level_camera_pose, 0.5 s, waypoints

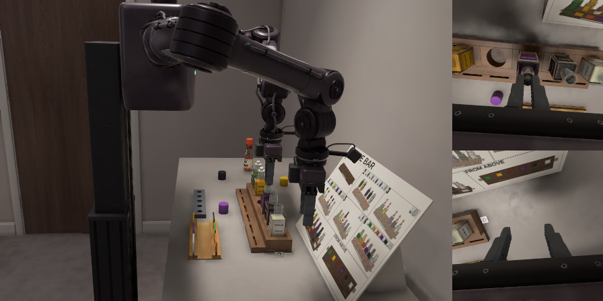R 187 374 812, 0 100 0, -7 0 -100, 50. L 141 416 1147, 0 100 0, 8 0 -100, 10. Base. Camera 1432, 1 27 96, 100 -3 0
R547593453500600500493500400050 L535604537500600500508500400010 B500500500

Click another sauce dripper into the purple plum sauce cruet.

R547594453500600500493500400050 L535606537500600500508500400028 B501501501
